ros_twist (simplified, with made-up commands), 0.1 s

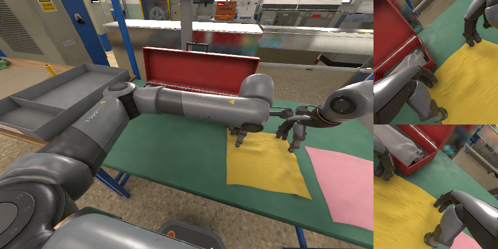R 492 -275 36, -31 1 -95, 95 -1 -31, 66, tips 17 7 123, 28 91 124, 6 88 125, -13 41 67. L 469 -94 35, -31 0 -95, -95 0 31, 66, tips 17 -7 124, 28 -92 124, 6 -88 125, -13 -40 67. Base. Head 14 46. Camera 130 20 417, 68 17 -72, 25 -97 0

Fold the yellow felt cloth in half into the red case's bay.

right_twist: {linear: {x: -0.036, y: -0.005, z: 0.003}, angular: {x: 0.03, y: -0.30, z: 0.14}}
right_gripper: {position: 0.063}
right_thumb: {thumb_x: 0.000, thumb_y: 0.000, thumb_z: 0.000}
right_index: {index_x: 0.000, index_y: -0.009, index_z: 0.001}
right_middle: {middle_x: 0.000, middle_y: 0.000, middle_z: 0.000}
right_ring: {ring_x: 0.000, ring_y: 0.000, ring_z: 0.000}
left_twist: {linear: {x: -0.040, y: 0.002, z: -0.001}, angular: {x: -0.02, y: -0.30, z: 0.04}}
left_gripper: {position: 0.063}
left_thumb: {thumb_x: 0.000, thumb_y: 0.000, thumb_z: 0.000}
left_index: {index_x: 0.001, index_y: 0.022, index_z: -0.001}
left_middle: {middle_x: 0.000, middle_y: 0.000, middle_z: 0.000}
left_ring: {ring_x: 0.000, ring_y: 0.000, ring_z: 0.000}
cmd_vel: {linear: {x: 0.000, y: 0.000}, angular: {z: 0.00}}
head: {pan: 0.00, tilt: 0.00}
